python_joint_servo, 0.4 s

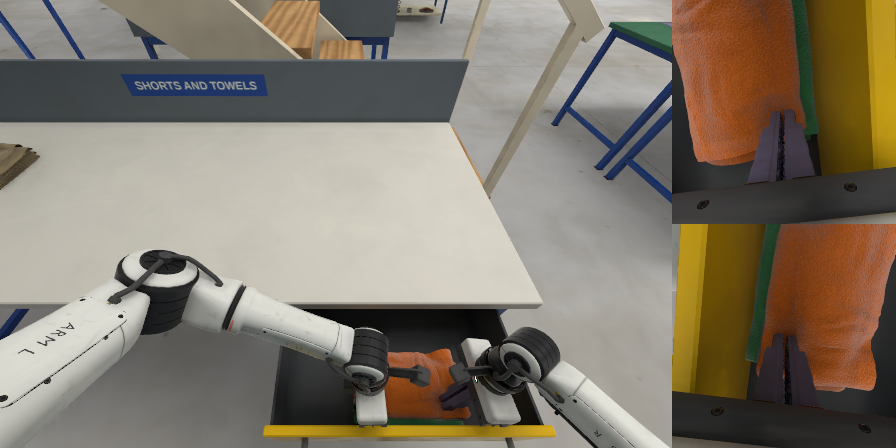R joints -14 39 -22 114 -138 83 -60, 239 -238 669, -11 19 -98, 99 0 -11, 4. L joints 58 1 -115 89 -119 61 10, 238 -76 667, -10 -12 -99, -99 1 10, 3. Torso joints 390. Base. Head 0 49. Camera 147 0 1356, 65 0 -76, 0 -100 0
right.servo_j([-0.248, 0.689, -0.377, 1.984, -2.412, 1.450, -1.041])
right.gripper.move(0.004)
left.servo_j([1.011, 0.012, -2.001, 1.556, -2.084, 1.058, 0.179])
left.gripper.move(0.003)
torso.move(0.390)
base.move(0.000, 0.000, 0.000)
head.move(-0.001, 0.860)

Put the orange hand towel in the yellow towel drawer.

right.servo_j([-0.211, 0.679, -0.381, 1.949, -2.412, 1.432, -1.056])
right.gripper.move(0.007)
left.servo_j([1.018, 0.019, -2.000, 1.532, -2.099, 1.041, 0.164])
left.gripper.move(0.007)
